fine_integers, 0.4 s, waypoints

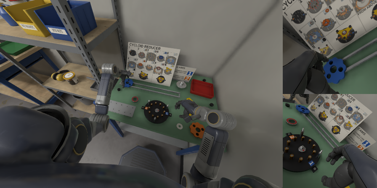R 407 -133 114, 3 14 -99, 91 41 9, 38, tips 15 21 124, 24 74 125, 6 73 126, -10 40 66, -21 39 60. L 580 288 84, 0 -6 -100, -100 -2 0, 71, tips 15 13 123, 15 -102 125, 6 -44 74, -10 -40 66, -22 -39 60. Base. Head 16 54. Camera 103 21 642, 56 16 -81, 28 -96 0
40702,-13252,11366,-16586,-25988,-2100,3754,1490,2082,12418,2409,7350,12519,601,7323,12554,-984,4026,6636,-2139,3886,5987,58043,28777,8367,22116,-21673,618,7072,1537,1269,12287,1538,-10239,12481,597,-4367,7432,-987,-4013,6597,-2168,-3921,5982,0,0,0,2791,9411

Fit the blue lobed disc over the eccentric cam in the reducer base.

39294,-21945,12594,-15457,-26154,-3342,3787,1501,2060,12420,2414,7368,12522,600,7351,12521,-988,4014,6657,-2118,3888,5996,63053,30019,5205,23920,-20310,68,7040,1496,1190,12349,1562,-10535,12431,590,-4299,7479,-991,-4037,6566,-2152,-3922,5989,8,6,-1,2791,9411
